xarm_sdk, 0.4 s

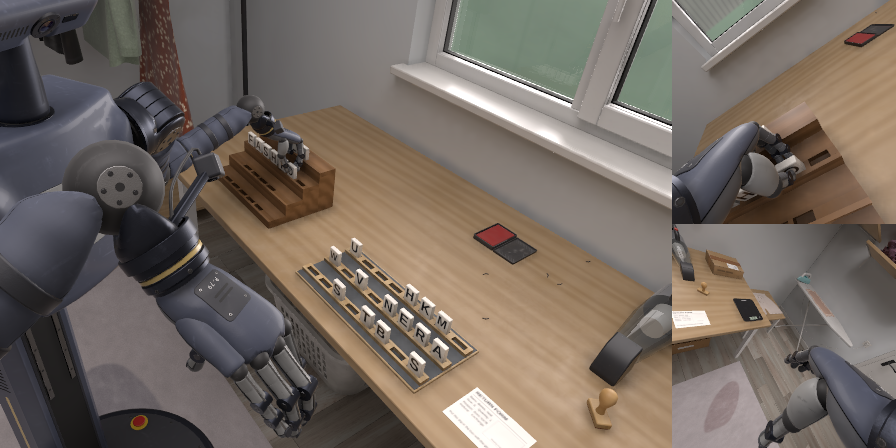R 513 -203 1225, 0 0 -100, 100 0 0, 96, tips 15 -12 123, 21 106 124, 4 106 125, -13 107 122, -28 104 102. L 122 743 887, 11 -2 -99, -50 -86 -4, 11, tips 15 -33 125, 24 -60 126, 6 -60 125, -10 -43 56, -22 -42 51. Base. Camera 680 -490 1646, -26 78 -58, 93 36 8
right.set_servo_cartesian([512.7, -203.0, 1224.8, -180.0, -0.1, 89.9])
right.set_gripper_position(850)
right.move_thumb(14.9, -12.0, 123.1)
right.move_index(21.1, 105.7, 124.2)
right.move_middle(3.9, 106.3, 125.3)
right.move_ring(-12.5, 106.7, 121.6)
right.move_little(-28.2, 104.4, 102.2)
left.set_servo_cartesian([122.4, 743.0, 886.7, -177.8, -6.3, -30.4])
left.set_gripper_position(101)
left.move_thumb(15.1, -33.5, 124.7)
left.move_index(24.3, -59.5, 125.8)
left.move_middle(6.3, -60.2, 125.1)
left.move_ring(-9.9, -42.9, 56.0)
left.move_little(-22.1, -41.5, 50.7)
base.move(0.0, 0.0, 0.0)

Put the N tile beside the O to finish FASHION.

right.set_servo_cartesian([512.6, -203.0, 1225.0, -180.0, -0.1, 89.9])
left.set_servo_cartesian([122.5, 743.0, 886.6, -177.8, -6.3, -30.4])
left.set_gripper_position(173)
left.move_thumb(15.2, -29.5, 124.7)
left.move_index(24.3, -64.0, 125.7)
left.move_middle(6.4, -63.4, 125.0)
left.move_ring(-9.9, -41.1, 61.4)
left.move_little(-21.5, -39.9, 55.6)
base.move(-0.1, 0.1, 0.0)
